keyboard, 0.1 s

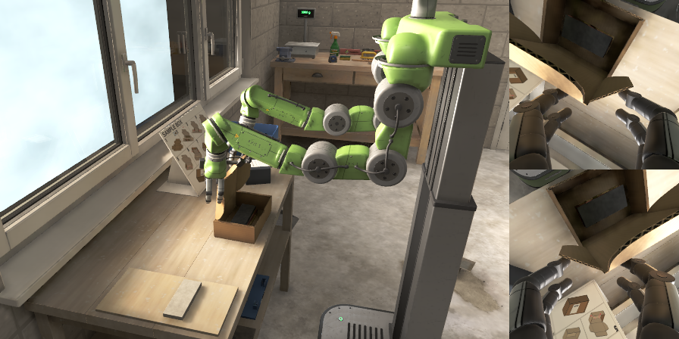R -67 638 1404, -26 95 -18, -61 -30 -73, 70, tips 19 -42 147, 18 43 147, -18 44 147, -18 -43 147. L -134 639 1188, -12 95 29, 11 30 -95, 70, tips 18 43 146, 18 -43 147, -18 -43 146, -18 43 146. Base. Camera 822, 0 43 90, 100 0 0

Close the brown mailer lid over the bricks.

R> d2 f1 s6 e3 L> d6 w2 i1 q3 x1
